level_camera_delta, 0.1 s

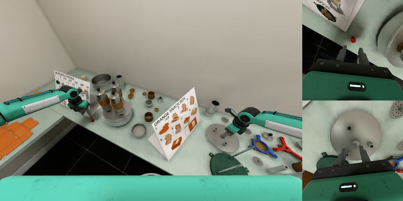R 504 640 294, 0 100 -1, 88 1 48, 43. L -481 608 437, 0 100 0, 100 0 -3, 39. Base. Head 0 47. Camera 721, 0 73 68, 100 0 0

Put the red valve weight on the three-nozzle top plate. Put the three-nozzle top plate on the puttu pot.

R502501501 L500503500 B500500500
